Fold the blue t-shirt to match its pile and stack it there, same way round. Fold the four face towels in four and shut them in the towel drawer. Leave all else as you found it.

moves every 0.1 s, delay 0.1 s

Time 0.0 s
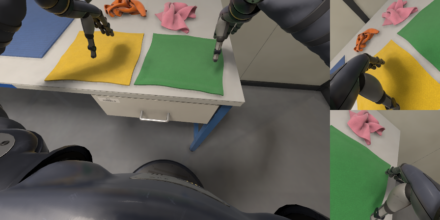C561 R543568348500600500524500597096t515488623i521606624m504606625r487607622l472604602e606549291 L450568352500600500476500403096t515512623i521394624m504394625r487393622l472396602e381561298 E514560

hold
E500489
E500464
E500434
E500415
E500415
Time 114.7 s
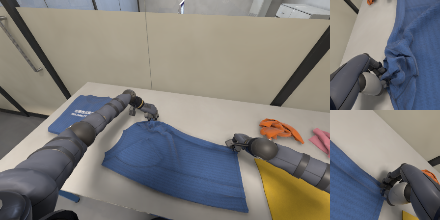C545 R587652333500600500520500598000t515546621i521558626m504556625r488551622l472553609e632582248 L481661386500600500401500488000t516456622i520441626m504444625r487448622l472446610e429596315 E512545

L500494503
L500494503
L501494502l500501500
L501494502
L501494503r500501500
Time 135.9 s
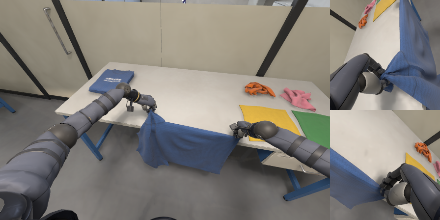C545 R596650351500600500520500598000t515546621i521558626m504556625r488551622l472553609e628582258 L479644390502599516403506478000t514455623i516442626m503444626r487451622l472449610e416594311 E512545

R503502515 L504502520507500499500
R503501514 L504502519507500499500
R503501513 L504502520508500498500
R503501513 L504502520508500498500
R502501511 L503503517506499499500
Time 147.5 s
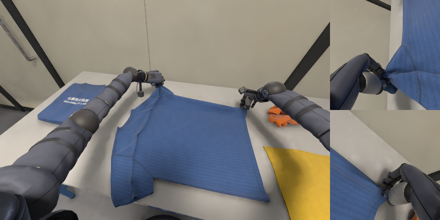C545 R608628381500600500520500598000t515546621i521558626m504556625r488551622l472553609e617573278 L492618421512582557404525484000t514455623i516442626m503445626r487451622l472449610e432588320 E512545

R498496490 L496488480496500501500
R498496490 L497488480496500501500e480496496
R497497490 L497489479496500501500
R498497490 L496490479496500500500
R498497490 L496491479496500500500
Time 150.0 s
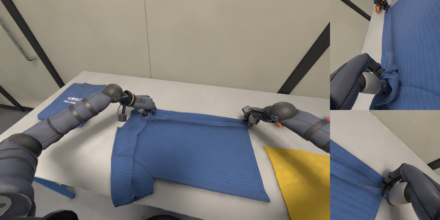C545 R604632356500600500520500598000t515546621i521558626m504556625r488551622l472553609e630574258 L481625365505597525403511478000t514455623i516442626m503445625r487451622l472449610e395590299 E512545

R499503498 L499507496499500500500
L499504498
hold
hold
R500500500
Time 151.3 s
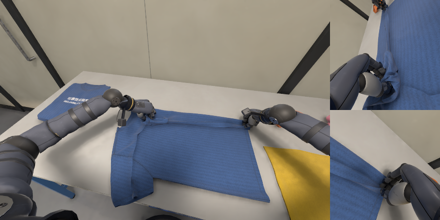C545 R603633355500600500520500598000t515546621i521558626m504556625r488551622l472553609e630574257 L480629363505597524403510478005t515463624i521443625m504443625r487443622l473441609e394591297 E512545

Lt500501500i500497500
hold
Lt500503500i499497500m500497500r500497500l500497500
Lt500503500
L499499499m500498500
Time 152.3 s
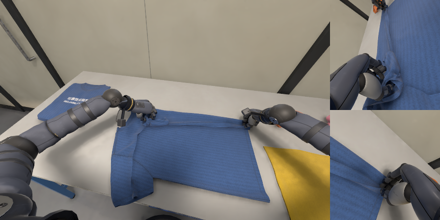C545 R603633355500600500520500598000t515546621i521558626m504556625r488551622l472553609e630574257 L480628362505597524403510478022t515472624i521435625m504434625r487434622l472433609e394591297 E512545

Lt500503500i500497500m500497500r500497500l500497500
hold
Lm500498500
hold
Lt501503500i500497500m500497500r500497500l500497500
L499499499
hold
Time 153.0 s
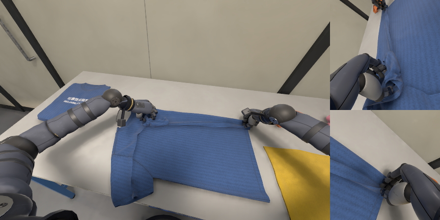C545 R603633355500600500520500598000t515546621i521558626m504556625r488551622l472553609e630574257 L480628362505597524403510478030t515476624i521430625m504430625r487430622l472428609e394591297 E512545

Lt500501500
Lt500503500i500497500m500497500r500497500l500497500
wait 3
L500500499t500504500i500497500m500497500r500498500l500497500
hold
Li500498500m500498500
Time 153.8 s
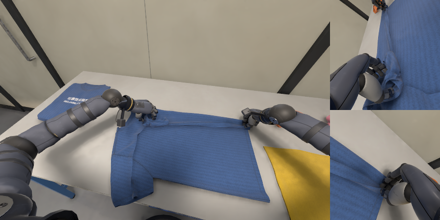C545 R603633355500600500520500598000t515546621i521558626m504556625r488551622l472553609e630574257 L480628362505597524403510478040t515480624i521426625m504426625r487425622l472424609e393591297 E512545

Lt500501500
L499499500r500499500l500499500
L498495499499501501500
L497490499497502501500t500501500i500499500m500499500r500499500l500499500
L497488499497502501500
L497489499497501501500i500499500m500499500r500499500l500499500
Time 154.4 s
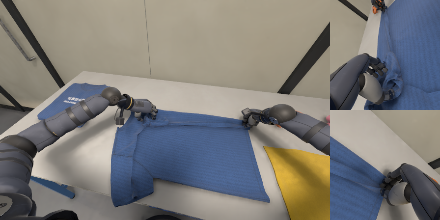C545 R603633355500600500520500598000t515546621i521558626m504556625r488551622l472553609e630574257 L479626362504598522403509479045t515483624i521423625m504423625r487423622l472421609e393590297 E512545

L496489499496501501500t500501500
L496489499496502501500t500501500i500499500m500499500r500498500l500499500
L497488500497502501500
L496489500497502501500
L492491501496503501500
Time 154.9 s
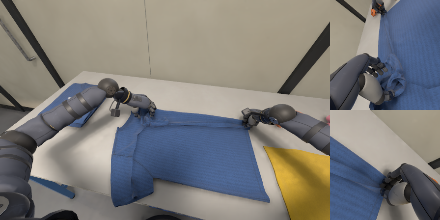C545 R603633355500600500520500598000t515546621i521558626m504556625r488551622l472553609e630574257 L477620361503599515402506481047t515484624i521422625m504422625r487421622l472420609e394587299 E512545

L487493503495503501500
L485494504495504501500
L485494504496504501500
L485494504496504501500
L485495503496504502500
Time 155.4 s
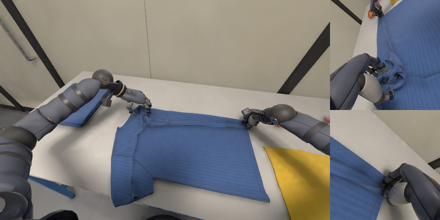C545 R603633355500600500520500598000t515546621i521558626m504556625r488551622l472553609e630574257 L470616362502600507401503487047t515484624i521422625m504422625r487421622l472420609e394584301 E512545

L485494503496504502500
L486495504496504501500
L492497503497502501500
hold
hold
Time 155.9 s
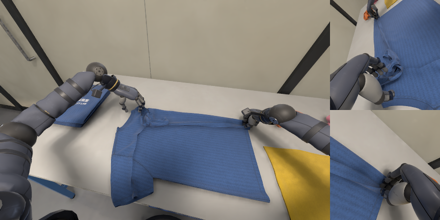C545 R603633355500600500520500598000t515546621i521558626m504556625r488551622l472553609e631574257 L463613364500600500400500494047t515484624i521422625m504422625r487421622l472420609e394582303 E512545

L500500499500500500500
hold
L499500500500499500500t500501500i500499500m500499500l500499500
L499500500500497500500
L498500500500495500500t500502500i500498500m500498500r501499500l500498500
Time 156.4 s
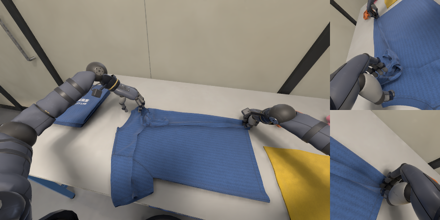C545 R603633355500600500520500598000t515546621i521558626m504556625r488551622l472553609e630574257 L463613363500600500400500493048t515485624i521422625m504421625r487421622l472419609e394582303 E512545

L498500499500492500500
L497500498500489500500t500503500i500497500m500497500r500497500l500497500
L496501498500486500500m500498500
L496502497500484500500t500504500i500497500m500497500r500496500l500497500
L496503497500484500500
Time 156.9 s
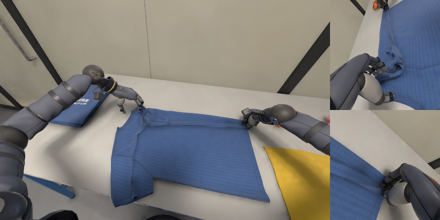C545 R603633355500600500520500598000t515546621i521558626m504556625r488551622l472553609e630574257 L461614363500600500404500473055t515488624i521418625m504418625r487418622l472416609e390581299 E512545

L495504497500484500500t500504500i500497500m500497500r500496500l501497500
L495504496501484500500
L496505495501484500500t500504500i500496500m500496500r500497500l500497500
L496505495500483500500l500498500
L496506495500483500500t500504500i500496500m500496500r500497500l500498500
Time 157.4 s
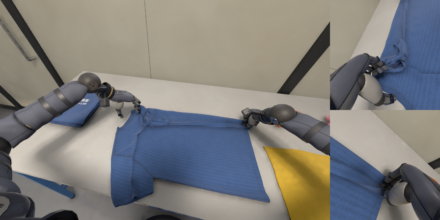C545 R603633355500600500520500598000t515546621i521558626m504556625r488551622l472553609e630574257 L459616361500600500417500444064t515493624i521414626m504414625r488413622l472411609e384580293 E512545

L496507494500484500500l500498499
L496509494500484500500t500504500i500496500m500496500r500496500l500496499e492495491
L497509494500484500500
L496509493500484500500t500504500i500496500m500496500r500496500l499495498
L497511493500484500500l500497499
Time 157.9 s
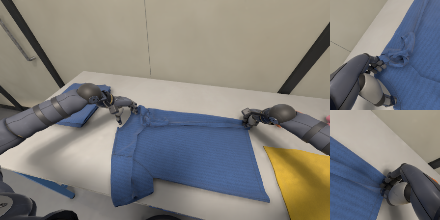C545 R603633355500600500520500598000t515546621i521558626m504556625r488551622l472553609e630574257 L457621357500600500438500422074t515498624i521408626m504408625r488408622l472407608e380578288 E512545

L497512493500483500500t500503500i500497500m500497500r500496500l500497499
L497515492500484500500
L497517492500485500500t501502500i500498500m500498500l500499499
L498517493500488500500
L499515494500491500500t500501500r500499500
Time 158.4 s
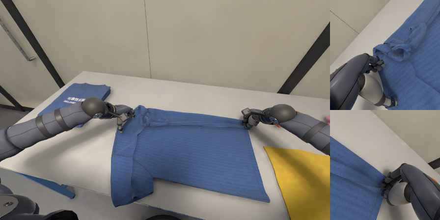C545 R603633355500600500520500598000t515546621i521558626m504556625r488551622l472553609e630574257 L455628354500600500464500407082t515502624i521404626m504405625r487404622l473405607e379580285 E512545

L499512495500494500500
L500508497500497500500
L500504499
hold
hold
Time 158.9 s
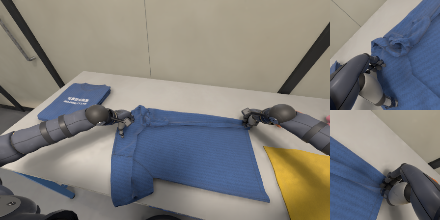C545 R603633355500600500520500598000t515546621i521558626m504556625r488551622l472553609e630574257 L455633352500600500471500404084t515503624i521404626m504404625r487403622l473407608e380583283 E512545

L500502500
L500504500500499500500
L500505499
L500505499
L500505500
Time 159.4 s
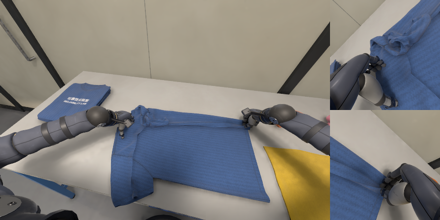C545 R603633355500600500520500598000t515546621i521558626m504556625r488551622l472553609e630574257 L455635352500600500472500404084t515503624i521404626m504404625r487403622l473407608e380583283 E512545

L500505500
L500503500
hold
L497503501m501499500
L493502501i500499500
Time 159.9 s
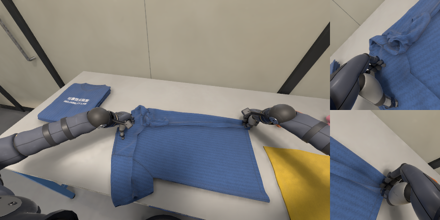C545 R603633355500600500520500598000t515546621i521558626m504556625r488551622l472553609e630574258 L455636352500600501472501404084t515503624i521404626m504404625r487403622l473407608e380584283 E512545

L491502501t500499500
L491502501m500499500
L490502502
L490502502i500501500
L491502501
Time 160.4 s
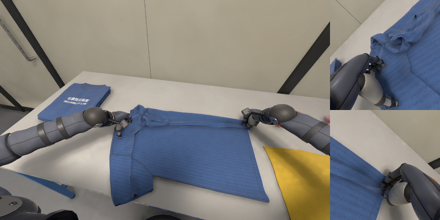C545 R603633355500600500520500598000t515546621i521558626m504556625r488551622l472553609e630574258 L450636353500600501472501404085t516503624i521403625m505403625r487403622l473407608e378582281 E512545

L491502501m499500500
L490502501
L491502501m499501500
L491502501t498499500
L490502502i499501499
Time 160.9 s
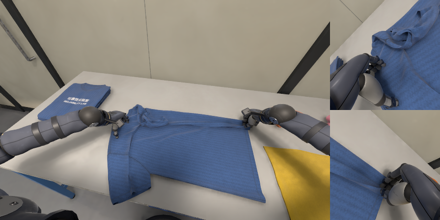C545 R603633355500600500520500598000t515546621i521558626m504556625r488551622l472553609e630574258 L447636353501600501472501404084t516503624i521403625m504403625r487403622l473407608e376579280 E512545

L490502502
L491502501t497500500i499500500
L491502501i500499500
L491502501m500501500
L490502501t497500500i501500500
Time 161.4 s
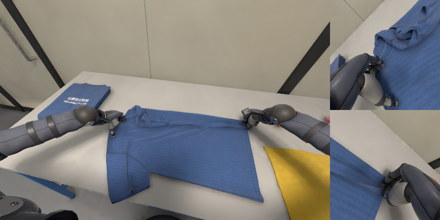C545 R603633355500600500520500598000t515546621i521558626m504556625r488551622l472553609e630574258 L442636354501600500472501404084t516503624i520404625m504403625r487403622l473406608e375576278 E512545

L491502501
L494502501
Lt497500500
hold
Lm501500501
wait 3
